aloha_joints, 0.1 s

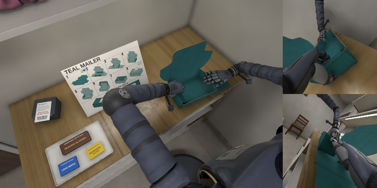R joints 58 51 -99 46 -4 84 52, 490 -314 0, 3 62 -78, 4 78 62, 31, tips 55 104 75, 27 146 94, 4 154 102, -18 145 98, -40 121 85. L joints 96 15 -134 90 25 7 52, 512 -58 43, 21 -20 -96, 2 98 -20, 42, tips 16 -24 124, 22 -81 126, 4 -80 127, -13 -74 122, -28 -69 109. Torso joints 758. Base. Camera 145 311 870, 47 -19 -86, -39 -92 -1
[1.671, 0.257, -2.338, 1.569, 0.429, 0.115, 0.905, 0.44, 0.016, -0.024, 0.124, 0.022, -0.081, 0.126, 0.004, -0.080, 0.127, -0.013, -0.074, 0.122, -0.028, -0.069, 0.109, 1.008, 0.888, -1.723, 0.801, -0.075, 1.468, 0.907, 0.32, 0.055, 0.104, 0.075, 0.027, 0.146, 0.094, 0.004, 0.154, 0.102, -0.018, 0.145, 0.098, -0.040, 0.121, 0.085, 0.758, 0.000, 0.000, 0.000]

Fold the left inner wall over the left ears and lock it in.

[1.664, 0.248, -2.358, 1.547, 0.431, 0.120, 0.910, 0.28, 0.016, -0.031, 0.123, 0.021, -0.068, 0.125, 0.004, -0.071, 0.125, -0.013, -0.072, 0.122, -0.028, -0.069, 0.109, 1.005, 0.876, -1.732, 0.787, -0.090, 1.456, 0.904, 0.17, 0.055, 0.104, 0.075, 0.028, 0.139, 0.101, 0.004, 0.153, 0.103, -0.018, 0.145, 0.098, -0.040, 0.120, 0.085, 0.757, 0.000, 0.000, 0.000]
